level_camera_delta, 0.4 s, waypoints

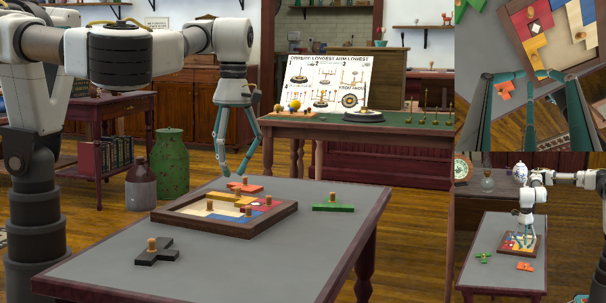R 10 294 1319, -2 100 -1, -99 -2 -11, 24, tips 0 -19 200, 15 9 200, -16 9 200. Base. Camera 1166, 0 19 98, 100 0 0

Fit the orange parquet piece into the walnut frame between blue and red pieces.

R533516608501519498499t500500500i500500500m500500500 B500500500
